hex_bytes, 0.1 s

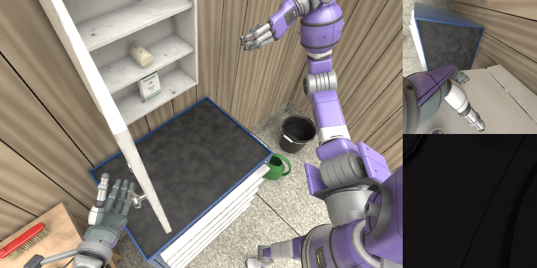R 149 428 646, -78 56 28, -34 0 -94, 67, tips 15 6 125, 21 88 126, 4 88 126, -13 88 122. L -200 514 220, 13 -29 95, 4 -95 -30, 96, tips 15 12 123, 21 -106 124, 4 -106 125, -13 -107 122. Camera 1909, 0 82 57, 100 0 0

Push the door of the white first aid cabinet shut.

8008008008008008004BB8008008008008008008008008008008008007EF7FE809800800800000800800800800800800800800800800800800
